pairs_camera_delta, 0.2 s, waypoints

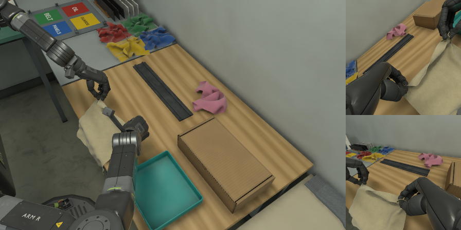R -166 47 937, -53 17 83, 66 -53 53, 0, tips 14 45 122, 22 56 126, 4 56 125, -13 51 122, -28 53 110. L -290 -71 1052, -5 77 64, -94 18 -29, 0, tips 15 -44 123, 20 -56 126, 4 -55 125, -13 -50 122, -27 -52 109. Base. Camera 841, 0 -65 -76

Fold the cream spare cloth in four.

R: position x=+24 y=-8 z=+12 rotation rx=+1.5 ry=+2.7 rz=+0.9 thumb thumb_x=+3 thumb_y=+14 thumb_z=-6 index index_x=-1 index_y=-11 index_z=-4 middle middle_x=+0 middle_y=-5 middle_z=-2 ring ring_x=+0 ring_y=+0 ring_z=+0 little little_x=+0 little_y=+0 little_z=+0 | L: position x=+21 y=-8 z=+10 rotation rx=+1.5 ry=+2.3 rz=-2.6 thumb thumb_x=+3 thumb_y=-15 thumb_z=-6 index index_x=+0 index_y=+13 index_z=-5 middle middle_x=+0 middle_y=+5 middle_z=-2 ring ring_x=+0 ring_y=-1 ring_z=+0 little little_x=+0 little_y=+0 little_z=+0 | base forward=+0 left=+0 turn_left=+0.0
